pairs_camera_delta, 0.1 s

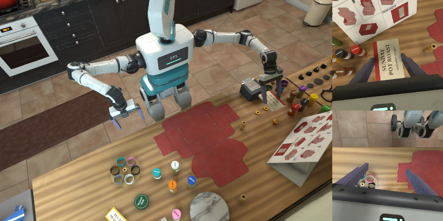R -194 70 1187, 17 56 81, 93 -37 5, 128. L 638 -71 1274, 25 88 40, -92 34 -18, 90. Base. Camera 1166, -7 -60 -80

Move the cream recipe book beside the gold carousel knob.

R: position x=-2 y=+5 z=+5 rotation rx=+3.3 ry=+6.0 rz=+0.9 | L: position x=+0 y=+0 z=+0 rotation rx=+0.0 ry=+0.0 rz=-0.1 grip=-4 | base forward=+0 left=+0 turn_left=+0.0
